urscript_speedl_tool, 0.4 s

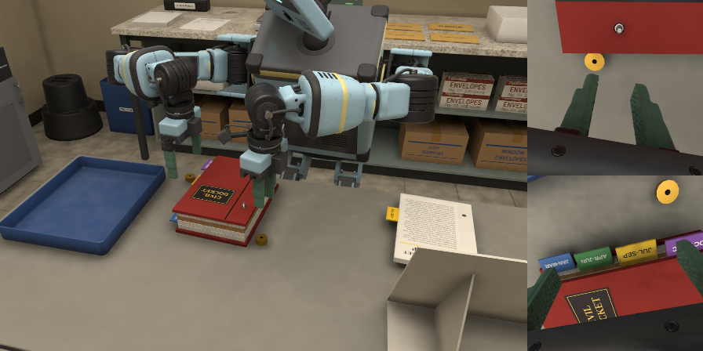R -191 520 897, 0 100 0, 33 0 94, 110. L -2 526 752, -1 100 0, 51 0 86, 32. Base. Camera 632, 0 53 85, 100 1 0

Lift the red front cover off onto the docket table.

speedl(in_tool([-0.016, -0.004, 0.006, 0.00, 0.01, 0.00]), a=5) # right
rq_move(0) # right
speedl(in_tool([0.051, 0.160, -0.009, -0.01, 0.00, 0.74]), a=5) # left
rq_move(187) # left
set_base([0.000, 0.000, 0.000])
